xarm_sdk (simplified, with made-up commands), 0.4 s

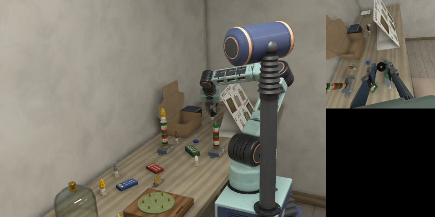R 361 -512 242, 16 -62 -77, -97 -25 0, 30. Base. Camera -340 1251 891, 47 -83 -31, -88 -47 -7
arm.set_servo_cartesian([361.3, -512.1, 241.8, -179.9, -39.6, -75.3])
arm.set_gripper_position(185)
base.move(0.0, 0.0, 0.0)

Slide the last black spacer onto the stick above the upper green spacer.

arm.set_servo_cartesian([357.7, -523.0, 234.1, -179.9, -40.3, -75.4])
arm.set_gripper_position(121)
base.move(0.0, -0.1, 0.0)
